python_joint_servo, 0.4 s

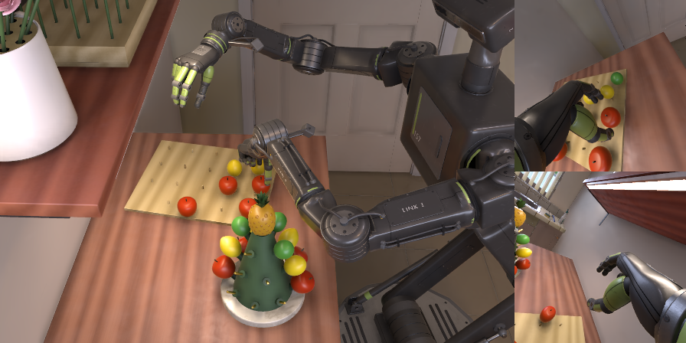R joints 67 46 -35 84 96 -58 -26, 612 -203 294, 38 43 -82, 53 63 57, 58, tips 15 10 124, 23 83 126, 6 83 126, -10 41 66, -22 39 59. L joints 76 3 -78 81 77 -61 -5, 449 -167 81, -1 0 -100, -18 98 0, 64, tips 15 -7 124, 24 -86 125, 6 -87 125, -10 -40 66, -21 -39 60. Torso joints 406. Base. Camera 623 878 1015, -11 -74 -66, -99 17 -2
right.servo_j([1.172, 0.805, -0.618, 1.468, 1.683, -1.007, -0.458])
right.gripper.move(0.058)
right.move_thumb(0.015, 0.010, 0.124)
right.move_index(0.023, 0.083, 0.126)
right.move_middle(0.006, 0.083, 0.126)
right.move_ring(-0.010, 0.041, 0.066)
right.move_little(-0.022, 0.039, 0.059)
left.servo_j([1.319, 0.053, -1.357, 1.410, 1.345, -1.073, -0.086])
left.gripper.move(0.064)
left.move_thumb(0.015, -0.007, 0.124)
left.move_index(0.024, -0.086, 0.125)
left.move_middle(0.006, -0.087, 0.125)
left.move_ring(-0.010, -0.040, 0.066)
left.move_little(-0.021, -0.039, 0.060)
torso.move(0.406)
base.move(0.000, 0.000, 0.000)

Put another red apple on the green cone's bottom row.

right.servo_j([1.174, 0.803, -0.619, 1.466, 1.681, -1.008, -0.456])
right.gripper.move(0.059)
right.move_middle(0.006, 0.084, 0.126)
right.move_ring(-0.010, 0.041, 0.065)
right.move_little(-0.021, 0.039, 0.059)
left.servo_j([1.315, 0.053, -1.358, 1.408, 1.340, -1.068, -0.086])
left.move_thumb(0.015, -0.008, 0.124)
left.move_index(0.024, -0.087, 0.125)
left.move_middle(0.006, -0.086, 0.125)
